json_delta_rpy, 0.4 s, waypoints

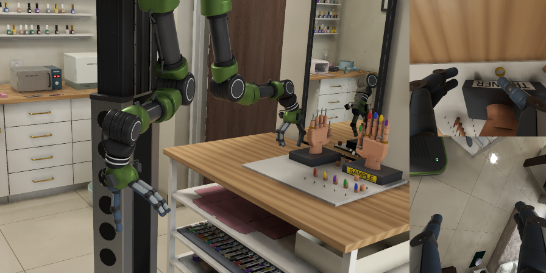R 142 -371 103, 50 0 -87, 87 0 50, 126, tips 0 -75 146, 12 74 147, -12 74 147. L 293 637 61, 2 -18 -98, 65 75 -12, 70, tips 0 45 143, 12 -42 143, -12 -43 144. Base. Camera 708 -1375 637, -36 89 -27, 92 38 4

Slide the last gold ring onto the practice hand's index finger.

{"right": {"position": {"x": 0.1, "y": 0.0, "z": 0.0}}, "left": {"position": {"x": 32.0, "y": 32.9, "z": -13.0}, "rotation": {"roll": 11.0, "pitch": -0.6, "yaw": -2.8}, "grip": 0.35, "thumb": {"thumb_x": 0.0, "thumb_y": -13.3, "thumb_z": -11.4}, "index": {"index_x": 0.0, "index_y": 11.6, "index_z": -10.4}, "middle": {"middle_x": 0.0, "middle_y": 11.8, "middle_z": -10.3}}}
